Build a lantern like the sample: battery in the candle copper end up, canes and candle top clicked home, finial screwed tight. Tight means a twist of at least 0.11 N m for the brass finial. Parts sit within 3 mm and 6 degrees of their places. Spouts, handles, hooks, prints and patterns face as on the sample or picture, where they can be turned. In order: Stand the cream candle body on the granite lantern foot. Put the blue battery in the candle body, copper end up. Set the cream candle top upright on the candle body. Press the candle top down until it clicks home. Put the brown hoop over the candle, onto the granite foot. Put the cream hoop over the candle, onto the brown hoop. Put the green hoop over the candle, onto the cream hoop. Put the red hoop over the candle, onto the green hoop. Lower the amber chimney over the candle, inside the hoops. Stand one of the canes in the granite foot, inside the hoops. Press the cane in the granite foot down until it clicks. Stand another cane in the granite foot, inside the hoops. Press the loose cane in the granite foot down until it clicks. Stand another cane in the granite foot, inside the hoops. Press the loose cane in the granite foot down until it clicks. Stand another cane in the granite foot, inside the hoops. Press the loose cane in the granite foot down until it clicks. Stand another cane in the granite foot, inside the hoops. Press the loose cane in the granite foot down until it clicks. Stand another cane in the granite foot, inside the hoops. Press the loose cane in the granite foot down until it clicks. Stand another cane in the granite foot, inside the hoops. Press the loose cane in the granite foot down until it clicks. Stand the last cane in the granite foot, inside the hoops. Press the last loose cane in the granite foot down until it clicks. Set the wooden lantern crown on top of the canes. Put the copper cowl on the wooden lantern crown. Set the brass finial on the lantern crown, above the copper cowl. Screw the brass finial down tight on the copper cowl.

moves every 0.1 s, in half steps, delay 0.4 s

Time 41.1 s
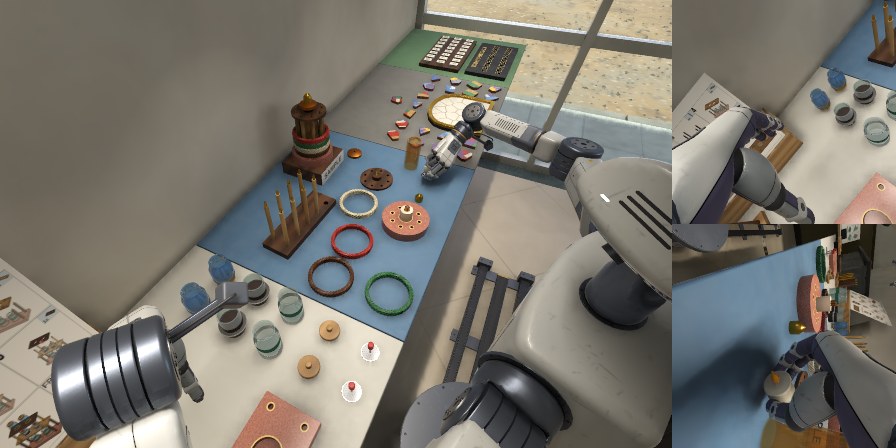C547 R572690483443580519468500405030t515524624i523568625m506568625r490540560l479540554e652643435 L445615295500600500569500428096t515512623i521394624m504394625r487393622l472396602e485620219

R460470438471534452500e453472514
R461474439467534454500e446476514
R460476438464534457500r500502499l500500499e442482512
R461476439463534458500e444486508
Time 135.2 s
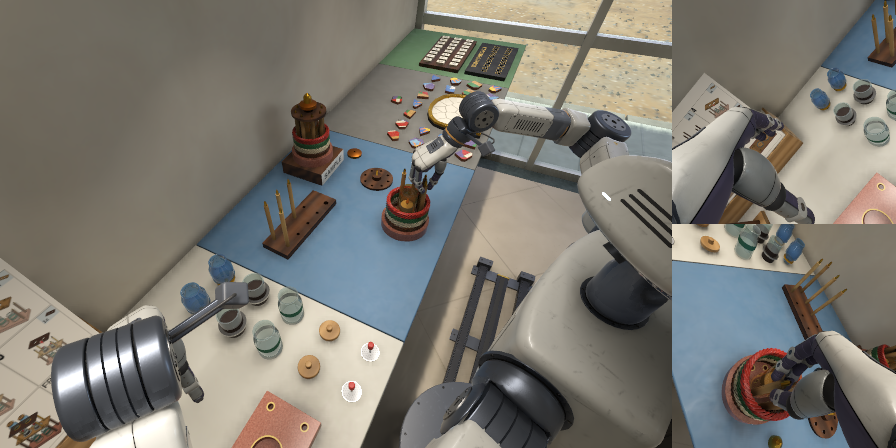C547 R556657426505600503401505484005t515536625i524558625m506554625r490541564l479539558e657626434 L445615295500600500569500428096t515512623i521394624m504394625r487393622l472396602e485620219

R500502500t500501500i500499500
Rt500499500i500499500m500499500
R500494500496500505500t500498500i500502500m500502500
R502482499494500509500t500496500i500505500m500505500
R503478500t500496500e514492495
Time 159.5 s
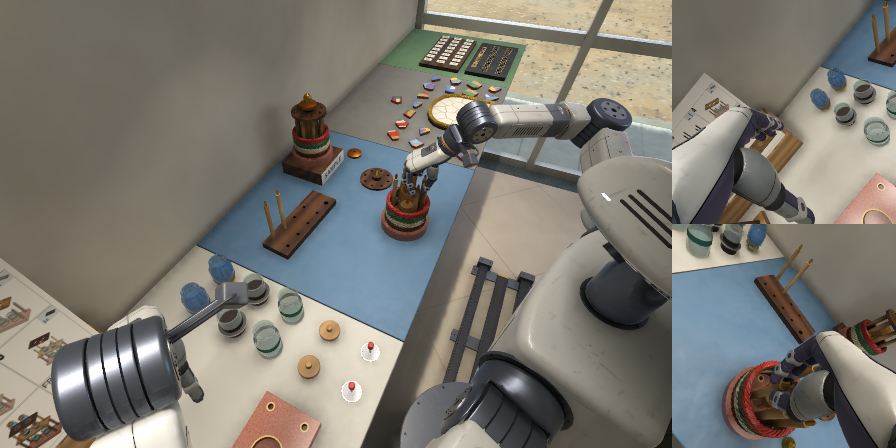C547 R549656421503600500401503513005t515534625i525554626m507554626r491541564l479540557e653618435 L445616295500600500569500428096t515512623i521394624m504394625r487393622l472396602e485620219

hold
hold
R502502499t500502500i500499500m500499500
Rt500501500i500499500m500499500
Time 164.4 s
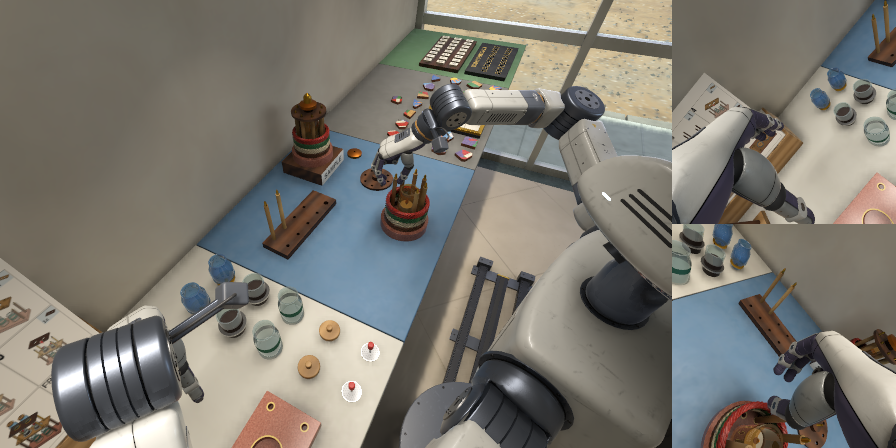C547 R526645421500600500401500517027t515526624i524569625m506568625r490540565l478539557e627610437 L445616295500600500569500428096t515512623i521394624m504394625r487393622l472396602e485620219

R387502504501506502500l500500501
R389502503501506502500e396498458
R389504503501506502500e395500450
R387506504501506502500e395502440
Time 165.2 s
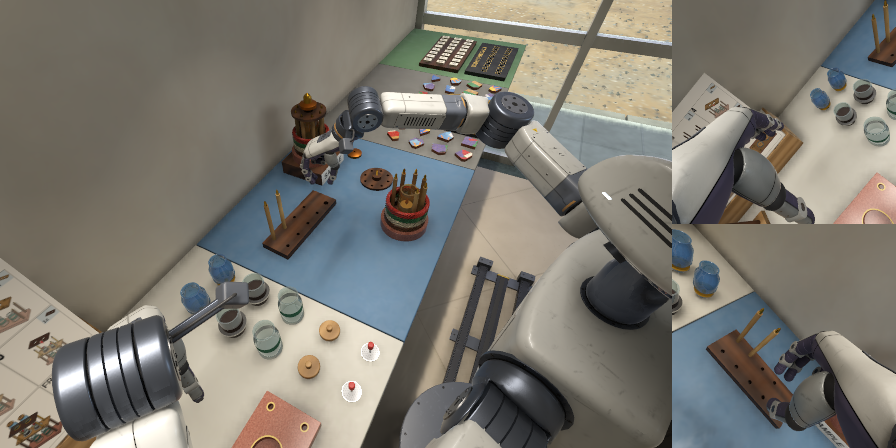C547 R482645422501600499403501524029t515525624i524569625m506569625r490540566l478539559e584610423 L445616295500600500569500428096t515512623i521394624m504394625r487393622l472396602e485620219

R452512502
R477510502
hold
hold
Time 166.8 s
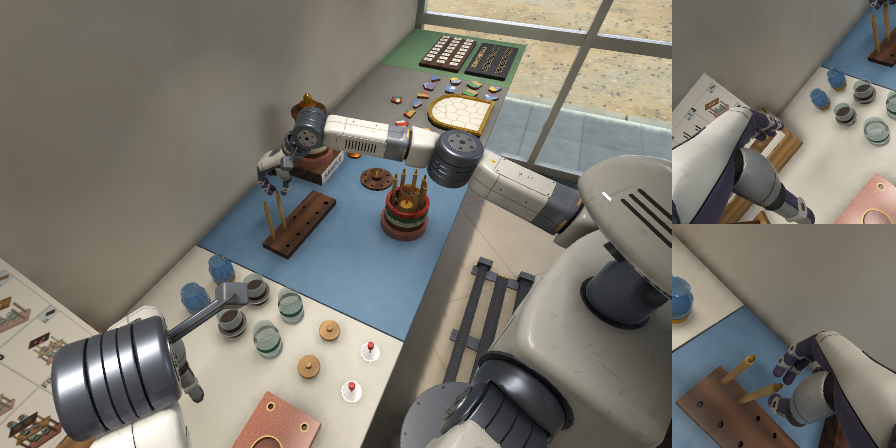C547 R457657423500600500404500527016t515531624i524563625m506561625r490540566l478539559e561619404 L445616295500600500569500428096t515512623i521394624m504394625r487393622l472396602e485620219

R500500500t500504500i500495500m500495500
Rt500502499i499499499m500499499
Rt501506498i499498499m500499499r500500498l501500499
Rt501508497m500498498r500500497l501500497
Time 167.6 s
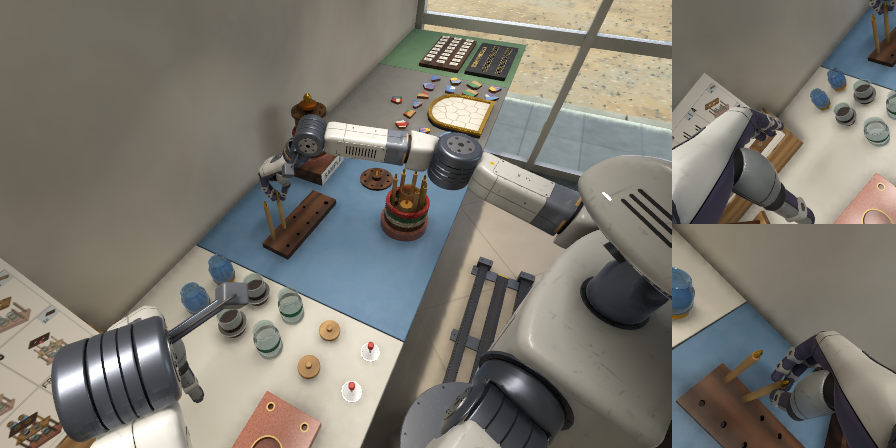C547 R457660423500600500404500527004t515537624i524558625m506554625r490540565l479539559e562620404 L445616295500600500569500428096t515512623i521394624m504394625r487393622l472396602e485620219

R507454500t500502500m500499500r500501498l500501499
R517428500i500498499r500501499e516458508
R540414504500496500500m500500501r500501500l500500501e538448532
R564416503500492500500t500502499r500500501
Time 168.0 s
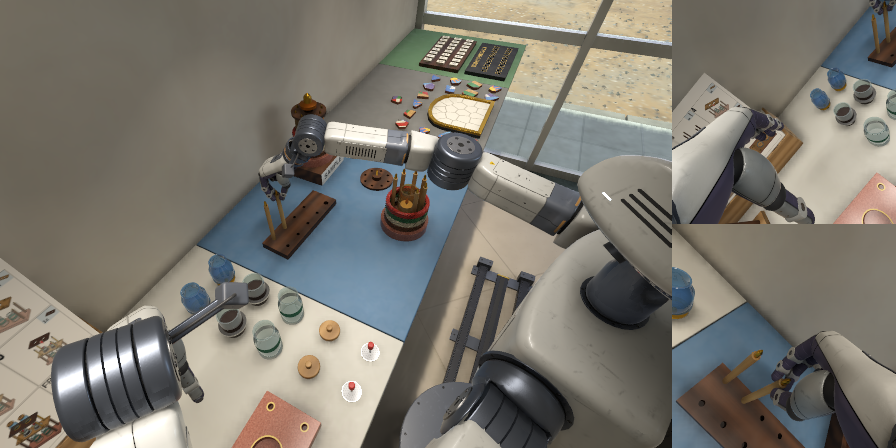C547 R457659423500600500404500528004t515537624i524558626m506553625r490540561l479539555e561619404 L445616295500600500569500428096t515512623i521394624m504394625r487393622l472396602e485620219

R588430506500490500500r500500502l501499502
R600442505499490498500m500499499
R605454506499490498500
R610462505499488498500r500500501e603482562
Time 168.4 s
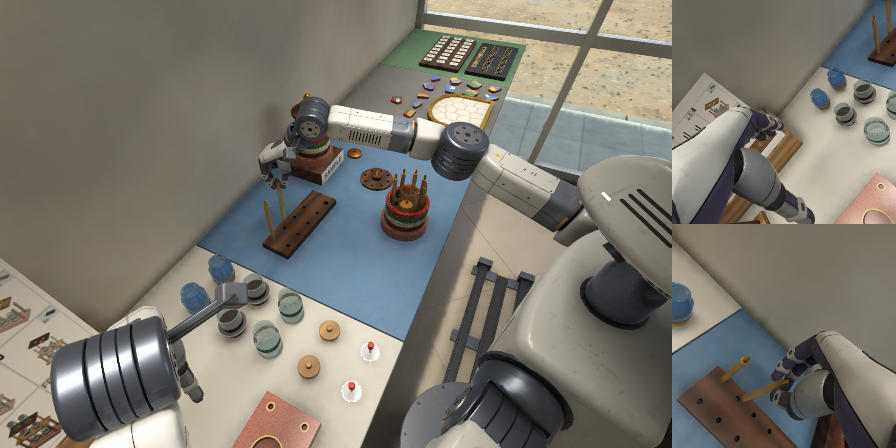C547 R462645423500600500403500526005t515537625i524558625m506554626r490541561l478540555e569610410 L444616295500600500569500428096t515512623i521394624m504394625r487393622l472396602e485620219

R612470506499488498500m500501500e608488555
R615476506499486498500l500500501e608496548
R615482506497486500500e605502540
R615488506499488498500m500499500
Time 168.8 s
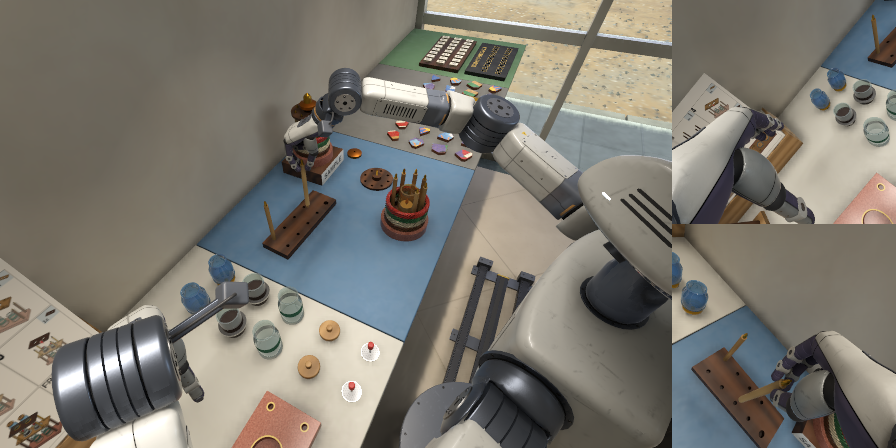C547 R482634424500600501402500519005t515536624i524558625m506554625r490541562l479539557e588605424 L445616295500600500569500428096t515512623i521394624m504394625r487393622l472396602e485620219

R614492505500488500500t500501500
R617498505500486500500
R612506506499486498500
R606516508499488498500
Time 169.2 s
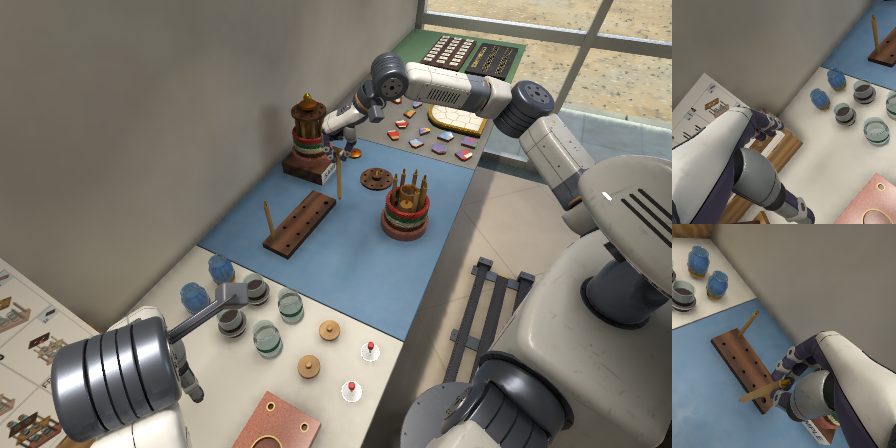C547 R504629425500600500401500511005t515536624i524558625m506554625r490541563l479539557e610605433 L445616295500600500569500428096t515512623i521394624m504394625r487393622l472396602e485620219

R585524505499492498500i500499500
R554528503499494498500
R524524500
hold
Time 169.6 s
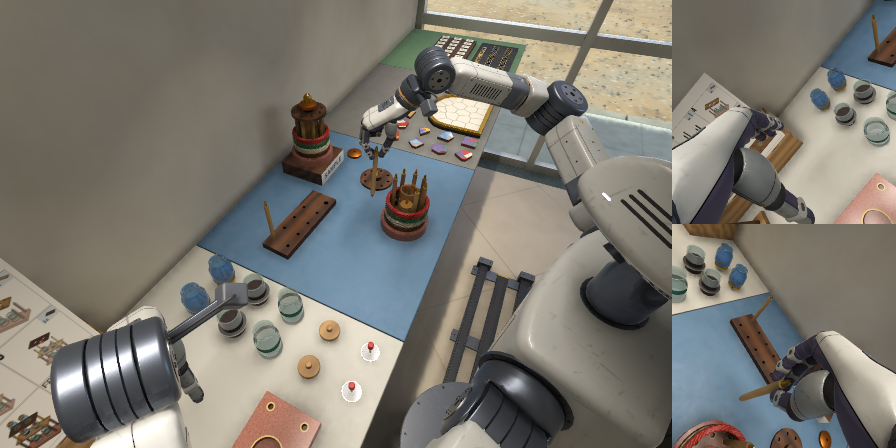C547 R527629426499600501400499502005t515536624i524558625m506554625r490541563l479539557e630610436 L445615295500600500569500428096t515512623i521394624m504394625r487393622l472396602e485620219

hold
R500500500
hold
R501502502
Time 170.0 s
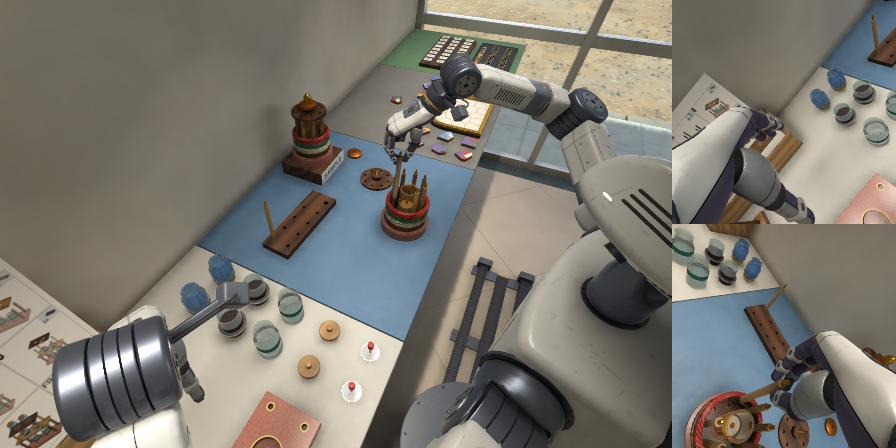C547 R537634427500600500400500498005t515536624i524558625m506554625r490541563l479539557e638613437 L445615295500600500569500428096t515512623i521394624m504394625r487393622l472396602e485620219

R502506503500500503500r500500501
R506516505499500506500e523504498
R505534504499500506500t500502500e522512499
R504554502
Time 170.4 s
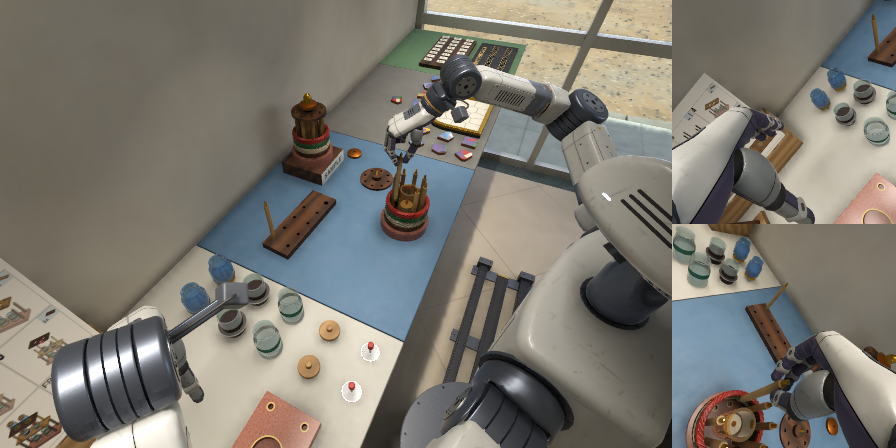C547 R537634427500600500400500498005t515536624i524558625m506554625r490541563l479539557e638613437 L445616295500600500569500428096t515512623i521394624m504394625r487393622l472396602e485620219

R500568500
R498572501
R497560500
R497542500
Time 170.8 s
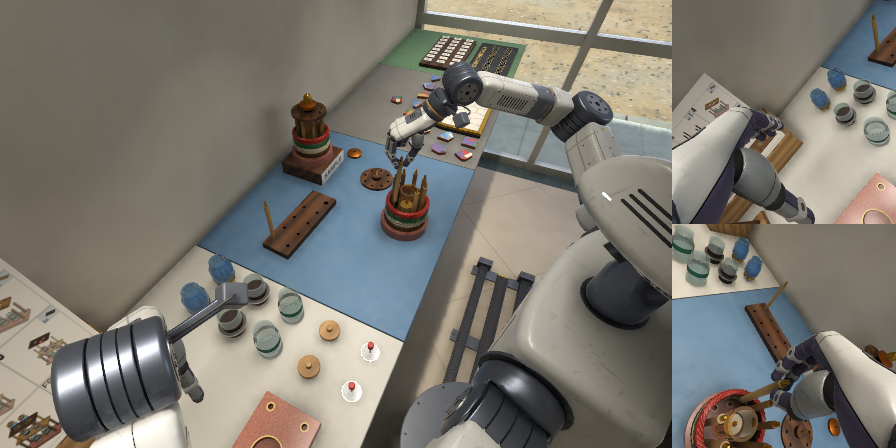C547 R538640427497600500400497498005t515536625i524558625m506554625r490541564l479539558e642616437 L445615295500600500569500428096t515512623i521394624m504394625r487393622l472396602e485620219

R499526498t501502499
R499516498
R500512500
R500512500
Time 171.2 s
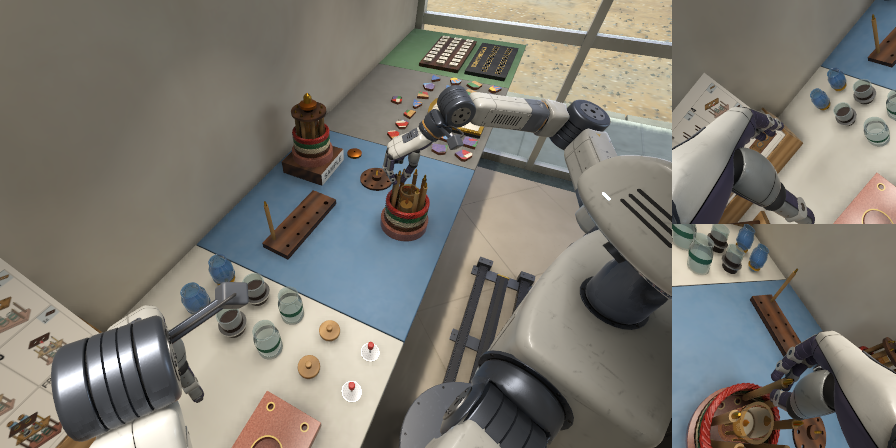C547 R537652427497600500400497498005t515536625i524558625m506554625r490541564l479539558e643621437 L445616295500600500569500428096t515512623i521394624m504394625r487393622l472396602e485620219

R498512501
R497510500500500497500
R497506500
R497502500
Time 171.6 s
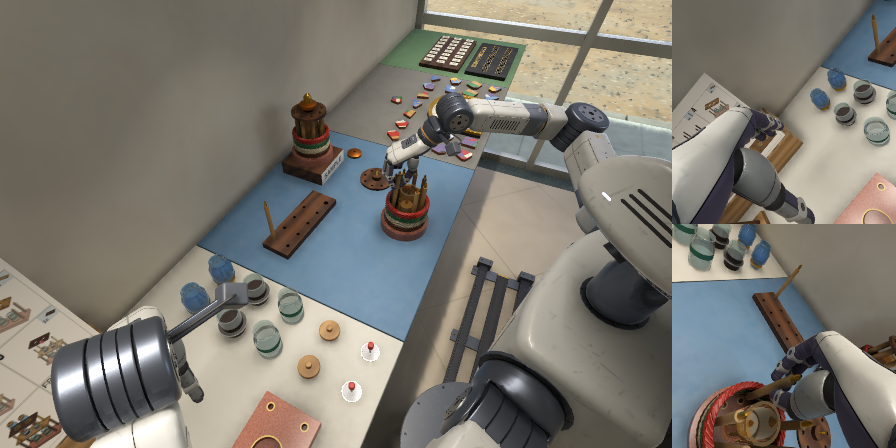C547 R537655427497600500400497498005t515536624i524558625m506554625r490541564l479539558e643622437 L445616295500600500569500428096t515512623i521394624m504394625r487393622l472396602e485620219

hold
hold
R500490500
R500476500
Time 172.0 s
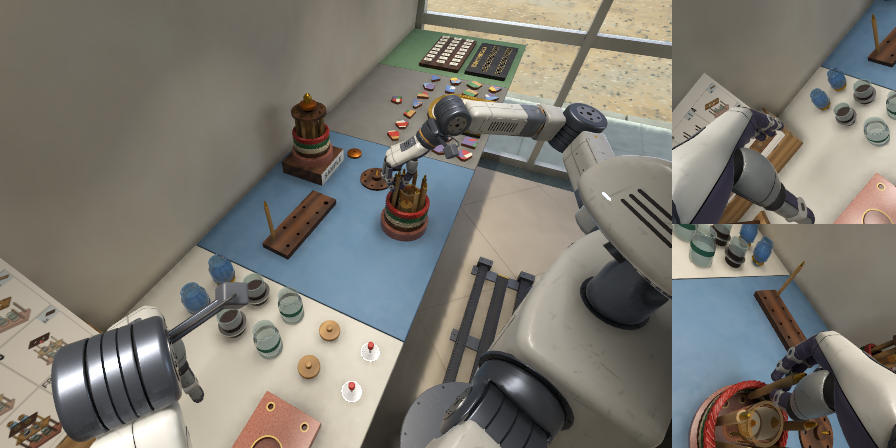C547 R537656427498600500400498498005t515536624i524558625m506554625r490541564l479539558e642622437 L445616295500600500569500428096t515512623i521394624m504394625r487393622l472396602e485620219

R500454500
R502436499e493470497
R503424500e490466497
R503426500e490468497
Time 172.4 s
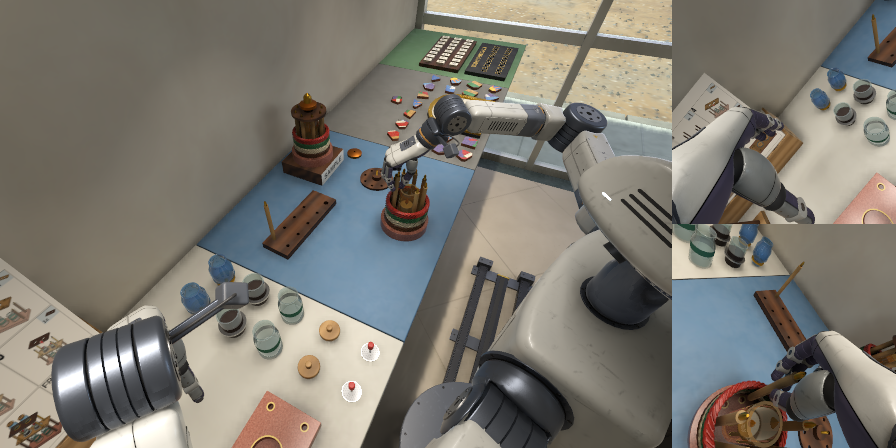C547 R537654427498600500400498498005t515536624i524558626m506554625r490541564l479539558e642622437 L445616295500600500569500428096t515512623i521394624m504394625r487393622l472396602e485620219

R500444500e493476497
R500464500
R500482500
hold
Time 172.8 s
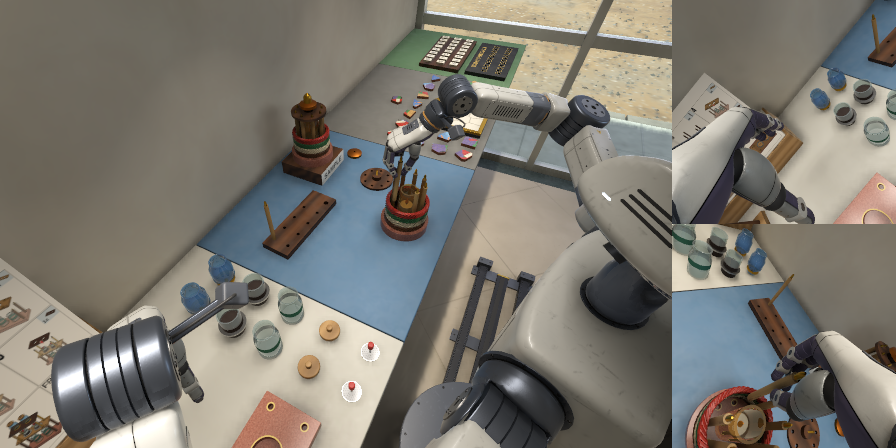C547 R537639427498600500400498498005t515536624i524558626m506554625r490541564l479539558e641616437 L445615295500600500569500428096t515512623i521394624m504394625r487393622l472396602e485620219

hold
hold
R501508504496500501500
R502518506492500499500
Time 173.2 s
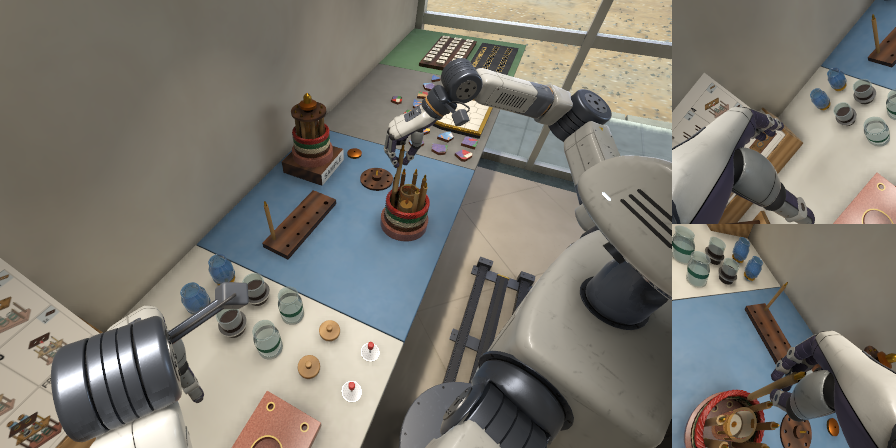C547 R537636427498600500400498498005t515536624i524558626m506554625r490541564l479539558e640614437 L445616295500600500569500428096t515512623i521394624m504394625r487393622l472396602e485620219

R502536506492500499500
R501554502
R500568500
R500570500
R499560498
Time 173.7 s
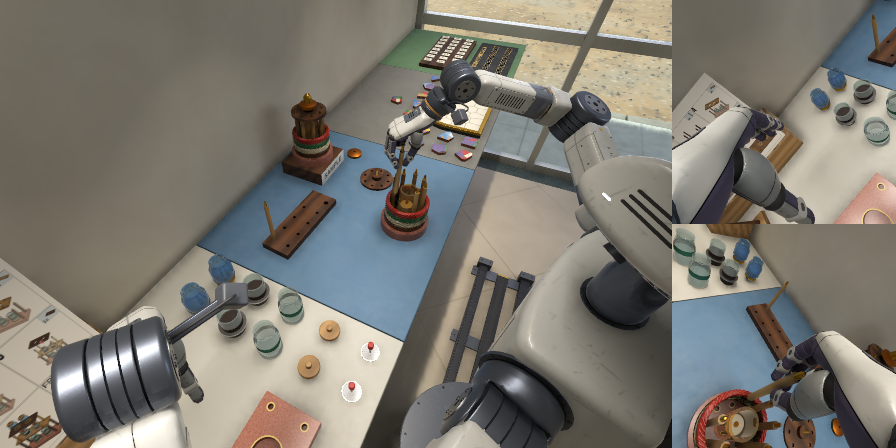C547 R538639428499600496400499498005t515536624i524558626m506554625r490541564l479539558e640616437 L445616295500600500569500428096t515512623i521394624m504394625r487393622l472396602e485620219

R497544500
R496526498
R499516498
R500510500
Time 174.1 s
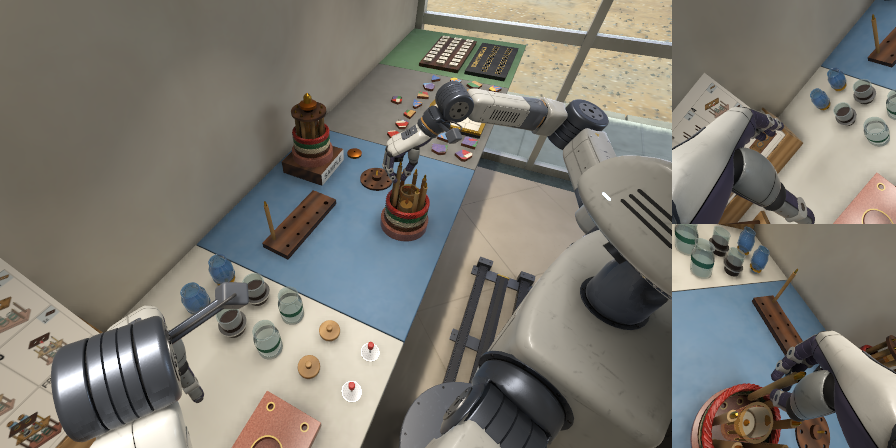C547 R538652428499600495400499498005t515536624i524558626m506554625r490541564l479539558e642621437 L445616295500600500569500428096t515512623i521394624m504394625r487393622l472396602e485620219

R500510500
hold
hold
R500500500
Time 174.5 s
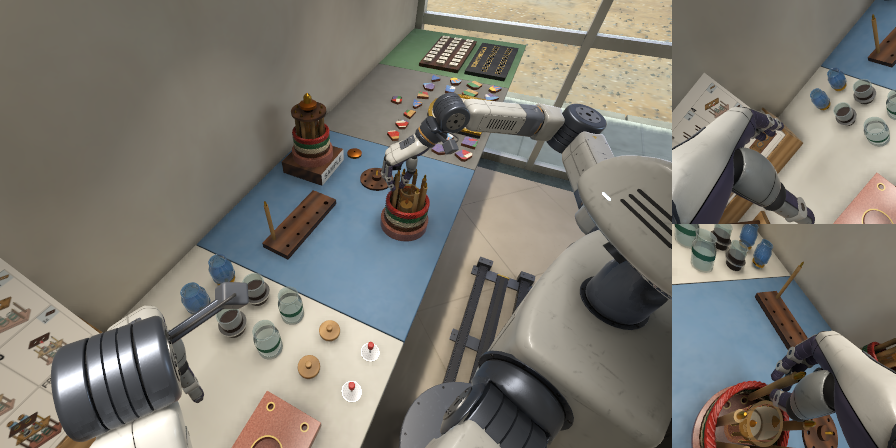C547 R537656428499600495400499498005t515536624i524558626m506554625r490541564l479539558e642623437 L445616295500600500569500428096t515512623i521394624m504394625r487393622l472396602e485620219

hold
hold
R500504500
R500508500
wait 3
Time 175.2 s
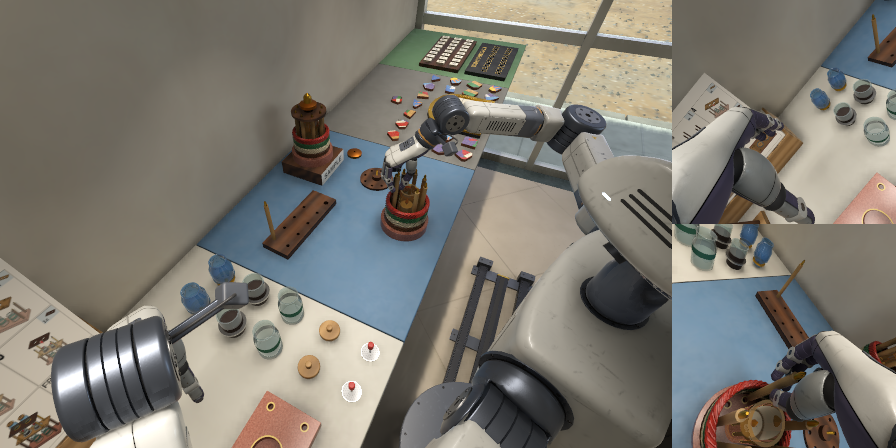C547 R537657428499600495400499498005t515536624i524558626m506554625r490541564l479539558e642624437 L445616295500600500569500428096t515512623i521394624m504394625r487393622l472396602e485620219

R500502500t500501500m500501500
R500502500502500499500i500499500m500501500
R499490498506500498500t500499500i500501500e497486500
R499476496509500499500t500497500i500503500m500503500
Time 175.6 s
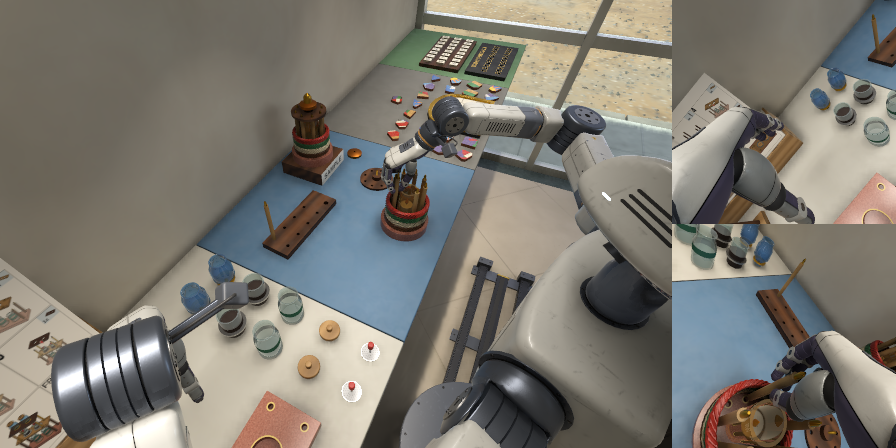C547 R537658428499600495400499498005t515536624i524558626m506554625r490541564l479539558e643624437 L445616295500600500569500428096t515512623i521394624m504394625r487393622l472396602e485620219

R501470494t500496500i500504500m500504500
R502474496t500497500i500503500m500506500
R502482499t500499500i500501500r500500501l500500501
Ri499499500
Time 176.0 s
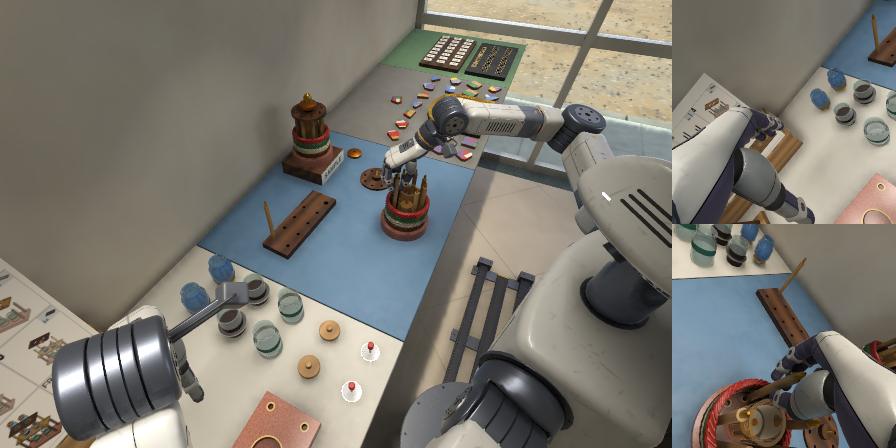C547 R537656428499600499400499498007t515535624i524560626m506555625r490541564l479539558e642622437 L445616295500600500569500428096t515512623i521394624m504394625r487393622l472396602e485620219

Rr500500502l500500501
Rl500500501
hold
hold
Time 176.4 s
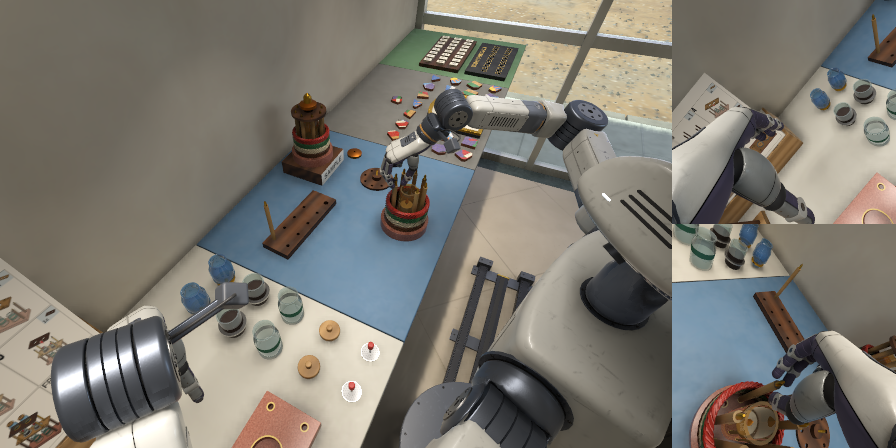C547 R537653427500600500400500498014t515532624i524562626m506561625r490541565l479539558e642620437 L445616295500600500569500428096t515512623i521394624m504394625r487393622l472396602e485620219

hold
Rt500505500i500494500m500495500
hold
Rt500505500i500494500m500495500
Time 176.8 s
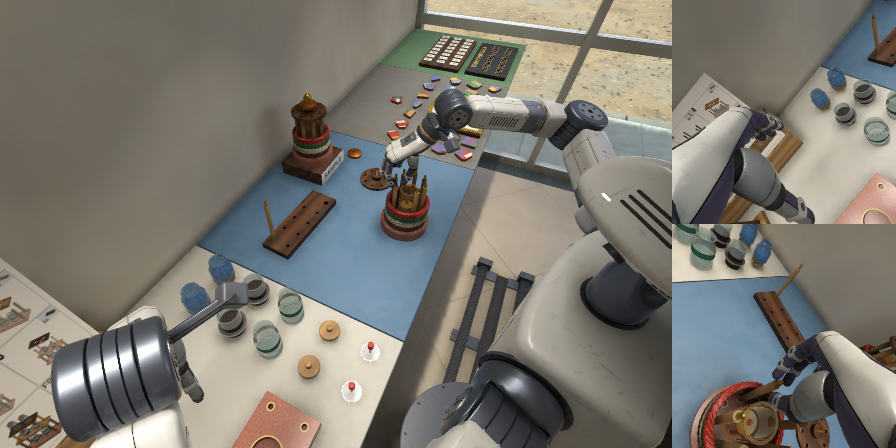C547 R537653427500600500400500498014t515532624i523561626m506561625r490541566l478539559e642620437 L445616295500600500569500428096t515512623i521394624m504394625r487393622l472396602e485620219

Rt500505500i500493500m500495500
Rt500505500m500495500
Rm500495500
Rt500504498i499496498m500498498r500500499
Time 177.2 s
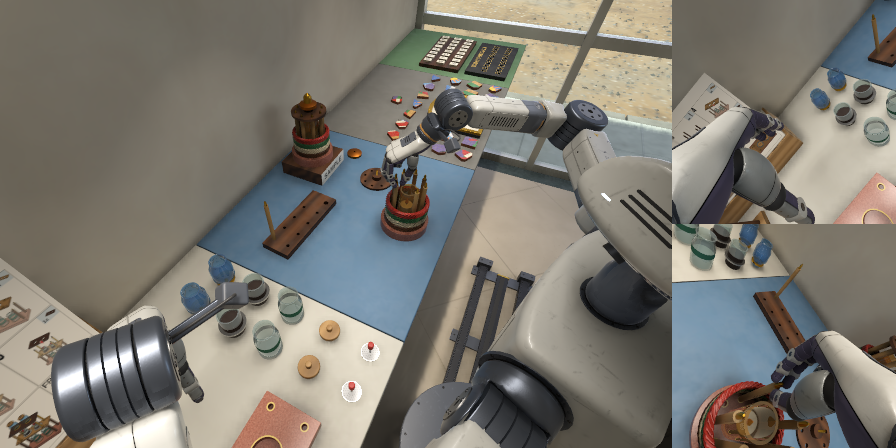C547 R537653427500600500400500498004t515537625i524556626m506556625r490541566l478539559e642620437 L445616295500600500569500428096t515512623i521394624m504394625r487393622l472396602e485620219

Rt501508497i499496498m500497498r500500497l501500497
R499502498m500498497
R496506498m500495498r500500497
R493510497r500500497l500500498
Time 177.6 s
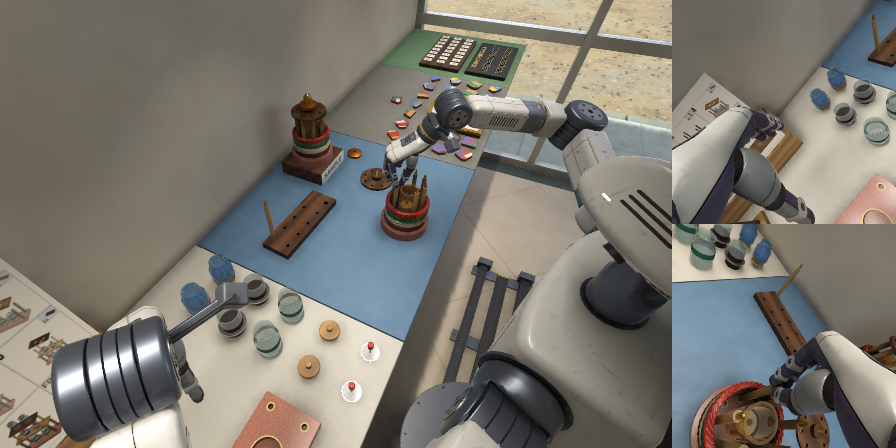C547 R537653427500600500400500498000t515538625i524551626m506553626r490541566l478539559e642620437 L445616295500600500569500428096t515512623i521394624m504394625r487393622l472396602e485620219

R494516499
R498524501t502509498r500501498l500501498
R501526502t501510498i500498500r499501498
R501526502t501510497r499501498l500501498
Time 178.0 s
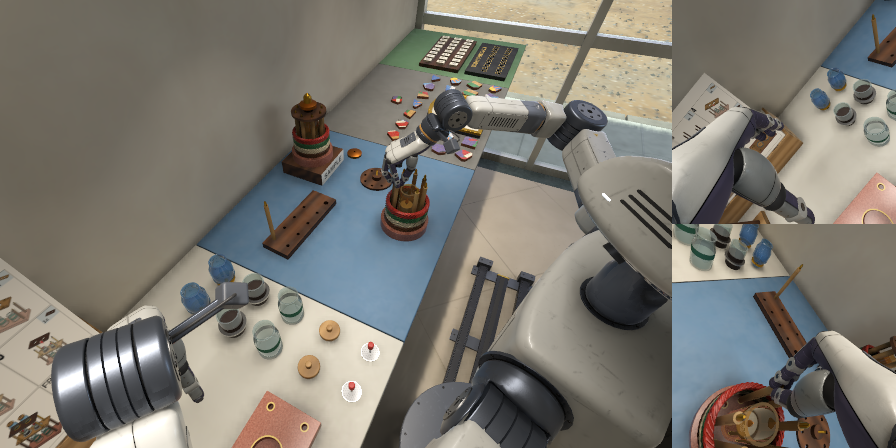C547 R537653427499600500400499498000t514538625i523548625m506554626r490541562l479539556e641621437 L445615295500600500569500428096t515512623i521394624m504394625r487393622l472396602e485620219

R501526502r500501498
R501522502499500496500r500501498
R500508500l500501499
R498492501
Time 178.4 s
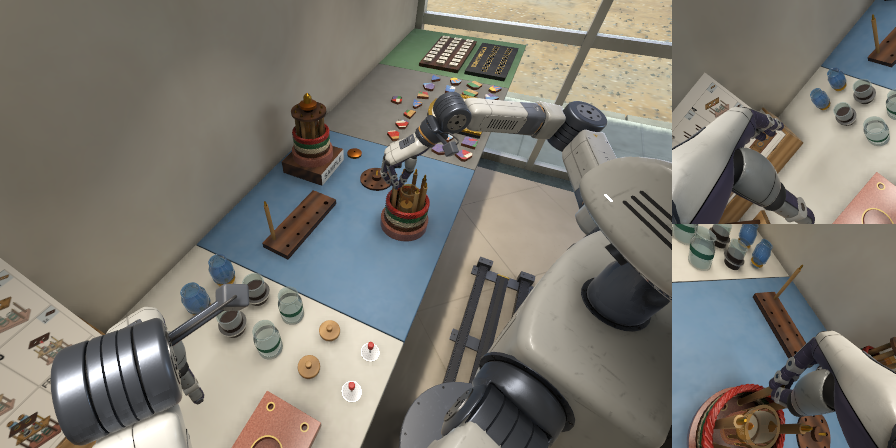C547 R536654427498600500400498498000t514539625i524547625m507555626r490542559l478541554e641621437 L445615295500600500569500428096t515512623i521394624m504394625r487393622l472396602e485620219

R498472501
R500458500m499493497
R499462498
Ri499500500
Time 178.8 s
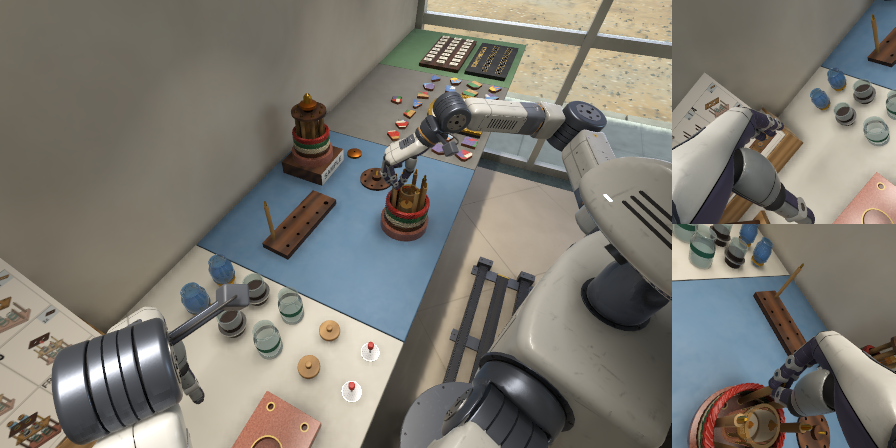C547 R536654427500600500400500498000t514540624i524548625m507555627r490542558l478541552e641621438 L445616295500600500569500428096t515512623i521394624m504394625r487393622l472396602e485620219

hold
hold
R489494498
R472490495t502502499i500501499m500500499r500500501l501499501e474486501
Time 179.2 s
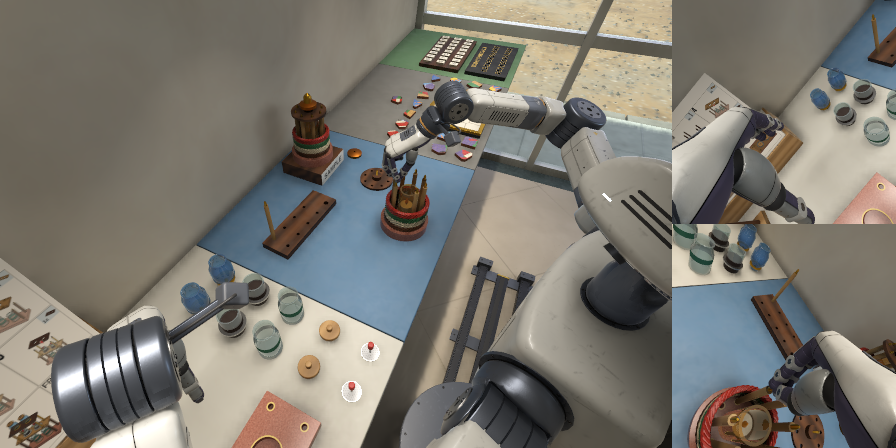C547 R536648426500600500400500498000t514543624i524548625m506551625r490542558l478542552e640619437 L445615295500600500569500428096t515512623i521394624m504394625r487393622l472396602e485620219

R441488490t502493501i501510501m501508501r500499504l500500502e445482502
R416492486t501484501i502517501m501515500l500499503e420484501
R397494483t501483501i502517501m500515501l501498506e402486497
R391496482i500511500m500510500r500500502l501498505e394486490
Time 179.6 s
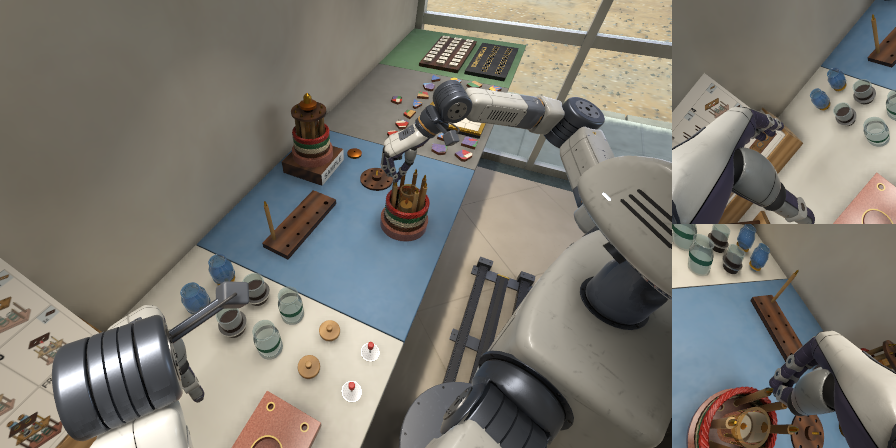C547 R534647426500600500400500498000t514543623i523549625m506552625r490542558l478541553e637618438 L445615295500600500569500428096t515512623i521394624m504394625r487393622l472396602e485620219

R388498482r500500502e394486482
R390500483r500500502
R387502483r500500502
R388504482
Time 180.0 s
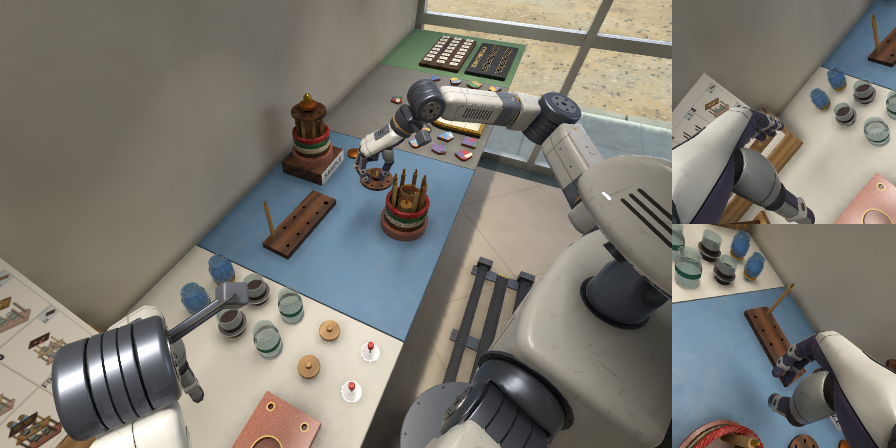C547 R513645423501600500400501498027t515526624i525568626m506568625r490541563l479539559e618615437 L445616295500600500569500428096t515512623i521394624m504394625r487393622l472396602e485620219

R387504480
R387504480r500499501
R388506482e393500434
R390508483r500499501e394502421
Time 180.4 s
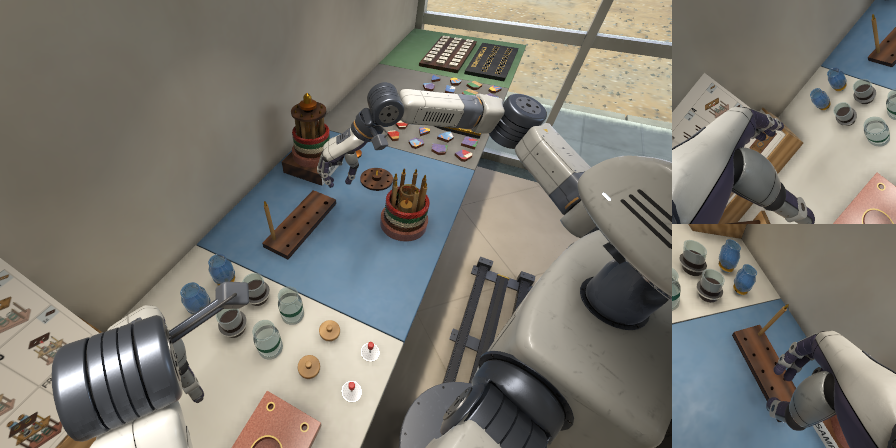C547 R493646420501600500400501498029t515525624i524569626m506569625r490541565l479539559e597613431 L445616295500600500569500428096t515512623i521394624m504394625r487393622l472396602e485620219

R399508486e403500412
R412508487e407506404
R429506490
R447508491
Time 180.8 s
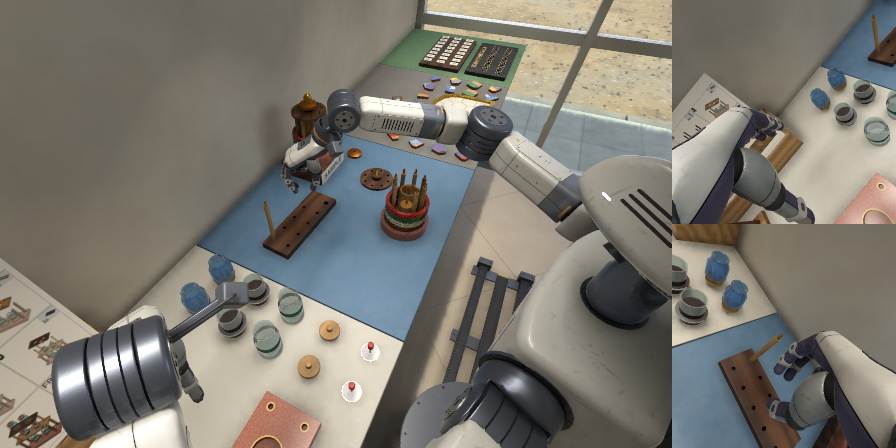C547 R471647416501600500400501498029t515525624i524569626m506569625r490540566l479539559e575614417 L445615295500600500569500428096t515512623i521394624m504394625r487393622l472396602e485620219

R468508496501500502500
hold
hold
hold
